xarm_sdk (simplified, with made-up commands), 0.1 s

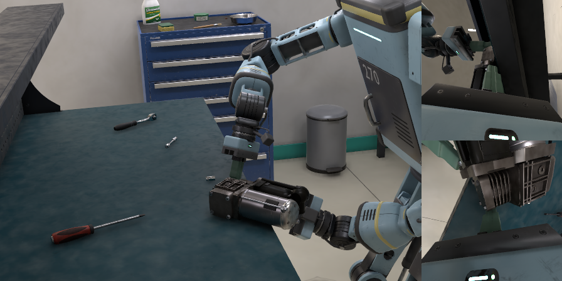R 474 -55 38, 30 29 -91, 62 66 42, 0. L 383 -3 -3, 88 -21 43, 48 49 -73, 0. Base. Camera 712 1391 697, -12 -93 -34, -99 14 -5
right.set_servo_cartesian([473.5, -54.5, 37.7, 155.1, 1.1, 136.3])
right.set_gripper_position(0)
left.set_servo_cartesian([382.8, -2.8, -2.9, -59.3, 32.3, -85.9])
left.set_gripper_position(0)
base.move(0.0, 0.0, 0.0)

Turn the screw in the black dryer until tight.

right.set_servo_cartesian([473.3, -54.1, 37.7, 155.0, 1.1, 136.3])
left.set_servo_cartesian([376.5, -8.0, 3.7, -59.4, 32.3, -86.0])
base.move(0.1, 0.1, 0.0)
